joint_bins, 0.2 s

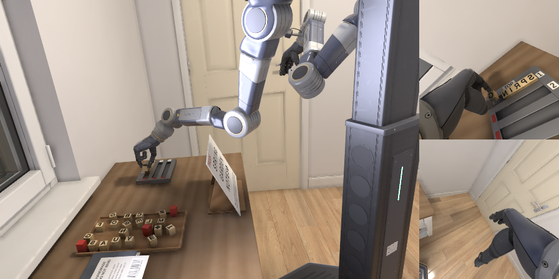R joints -66 50 71 128 -37 -98 -36, 423 -165 334, 0 0 -100, 100 0 0, 96, tips 15 -12 123, 21 106 124, 4 106 125, -13 107 122, -28 104 102. L joints 22 24 4 59 -35 -48 50, 533 493 66, 7 13 -99, -50 -86 -15, 6, tips 15 -32 124, 15 -62 125, 7 -45 63, -10 -43 56, -22 -41 51. Torso joints 687. Base. Camera -587 724 550, 85 -40 -34, -46 -88 -10

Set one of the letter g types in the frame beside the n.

128 128 128 128 128 128 128 255 128 128 128 128 128 128 128 128 128 128 128 128 128 128 128 127 130 128 123 125 129 133 0 128 128 128 128 128 128 128 128 128 128 128 128 128 128 128 128 128 128 128
